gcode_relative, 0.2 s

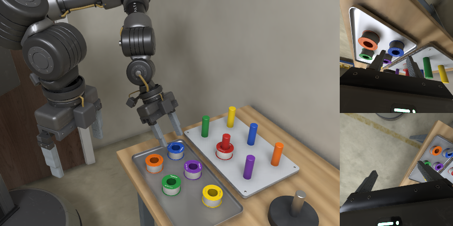R 557 -46 958, 0 0 -100, 0 100 0, 110. L 612 251 790, 50 -13 -86, 26 97 0, 58. Camera 916 -373 1366, -36 73 -58, 90 44 0

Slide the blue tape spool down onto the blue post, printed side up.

T2 G91 G1 X1.8 Y-1.3 Z-12.5
